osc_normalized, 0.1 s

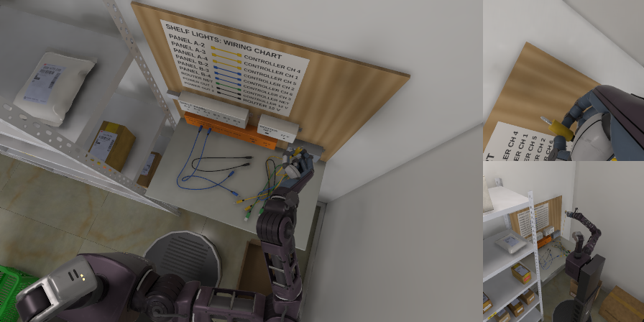R 516 -369 1395, 88 48 4, 46 -80 -38, 2, tips 15 29 91, 16 48 92, 5 38 54, -9 36 48, -18 35 44. Base. Camera 250 -314 1977, 31 10 -94, 31 -95 1

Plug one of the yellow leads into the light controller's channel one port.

[-0.104, 0.059, -0.053, -0.060, -0.010, 0.016, 1.00, 0.000, 0.000, 0.000, 0.000, 0.000, 0.000, 0.000, 0.000, 0.000, 0.000, 0.000, 0.000, 0.000, 0.000, 0.000, 0.000, 0.000, 0.000]
